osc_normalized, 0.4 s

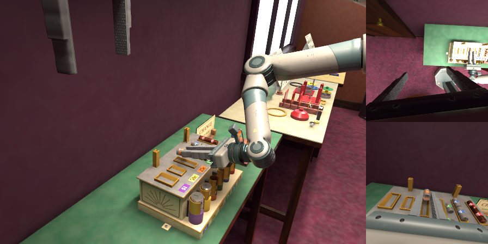R 670 -52 178, 93 -19 -31, -20 -98 0, 24. L 686 376 585, 0 0 -100, 0 -100 0, 128. Base. Camera 431 725 673, 29 -86 -43, -94 -33 4

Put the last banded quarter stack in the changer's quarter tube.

[-0.136, 0.024, 0.083, 0.085, 0.451, 0.011, 0.77, 0.000, 0.000, 0.000, 0.000, 0.000, 0.000, -1.00, 0.000, 0.000, 0.000]
